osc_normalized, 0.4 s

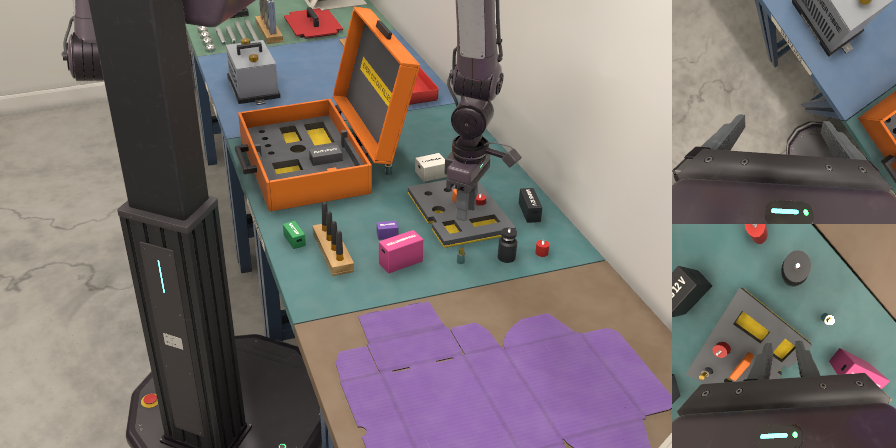R 155 -525 872, 0 0 -100, -100 9 0, 32. L 338 336 970, 34 0 -94, 0 -100 0, 110. Base. Camera -1229 -908 1817, 74 36 -57, 42 -91 -3

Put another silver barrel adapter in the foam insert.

[-0.421, -0.113, -0.050, 0.000, 0.000, 0.000, 0.41, 0.000, 0.000, 0.000, 0.000, 0.000, 0.000, -1.00, 0.000, 0.000, 0.000]
